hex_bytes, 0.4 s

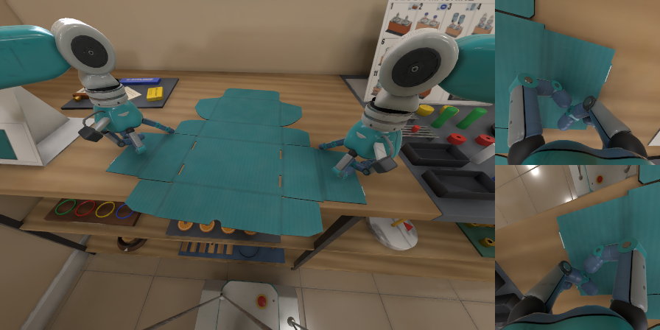R 228 287 216, 6 99 -13, -38 14 91, 63, tips 0 23 85, 19 0 91, 0 100 105, -19 0 91. L -279 290 297, -8 99 -9, -65 -12 -75, 63, tips 0 -23 85, 19 0 91, 0 -99 105, -19 0 91. Base. Head 4 49. Camera 1094, 0 76 65, 100 0 0

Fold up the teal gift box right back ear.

8556D282F80E7D875B8038008008008008008008007E481C8008008009C29E584380A81D7528B480080080080080080080081180F800800800800800800800800
